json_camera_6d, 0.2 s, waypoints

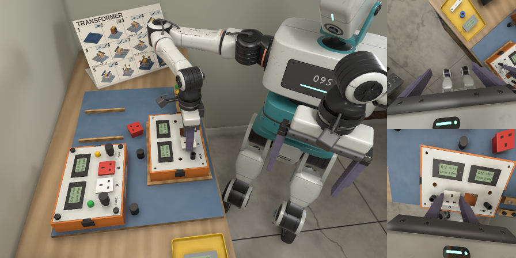R -18 42 910, -3 70 72, -14 -71 69, 49. L 237 104 576, -4 70 72, -89 -35 29, 128. Base. Camera 771, 4 -70 -72
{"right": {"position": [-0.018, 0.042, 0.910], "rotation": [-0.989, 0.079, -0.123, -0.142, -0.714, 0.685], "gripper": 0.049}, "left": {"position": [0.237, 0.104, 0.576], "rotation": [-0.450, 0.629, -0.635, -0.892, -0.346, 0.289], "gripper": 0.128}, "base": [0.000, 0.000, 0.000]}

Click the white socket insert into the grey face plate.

{"right": {"position": [-0.018, 0.051, 0.919], "rotation": [-0.989, 0.079, -0.123, -0.143, -0.714, 0.686], "gripper": 0.037}, "left": {"position": [0.237, 0.104, 0.576], "rotation": [-0.450, 0.629, -0.634, -0.892, -0.346, 0.289], "gripper": 0.128}, "base": [0.000, 0.000, 0.000]}
